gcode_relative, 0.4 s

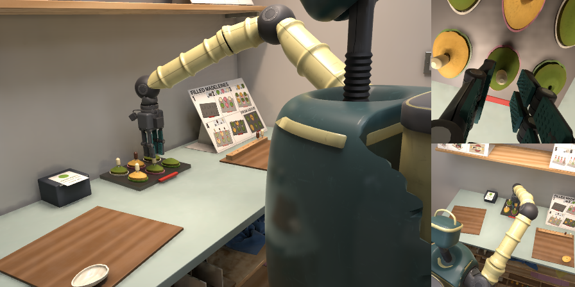R 864 -32 98, 0 0 -100, 24 -97 0, 30. Base. Camera -312 592 514, 76 -58 -29, -62 -78 -5

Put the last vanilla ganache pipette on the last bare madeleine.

G91 G1 X-0.4 Y-76.0 Z21.8 A0.0 B0.0 C0.3 S30.3
